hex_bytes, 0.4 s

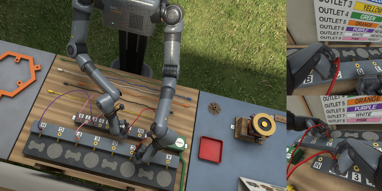R 19 1166 255, 69 73 -2, -21 17 -96, 2, tips 17 33 108, 25 57 109, 6 45 63, -14 43 56. L 57 1146 136, -66 73 20, 11 -17 98, 1, tips 16 -33 108, 25 -56 110, 6 -45 63, -14 -43 56. Base. Camera 1236, 8 92 37, 100 -9 0

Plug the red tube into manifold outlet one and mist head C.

800800800800800800FFF800800800800800800800800800800800800800800800800800800FFF800800800800800800800800800800800800800800800
